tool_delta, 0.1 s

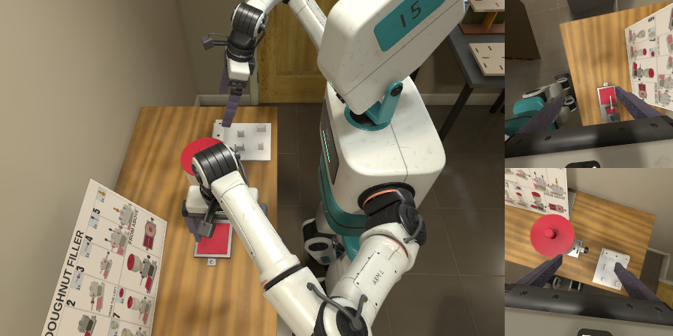R -106 692 742, -30 95 -4, -11 1 99, 128. L -79 716 350, 0 100 0, -100 0 7, 128. Base. Camera 1864, -3 80 60, 100 4 0

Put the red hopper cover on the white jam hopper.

done
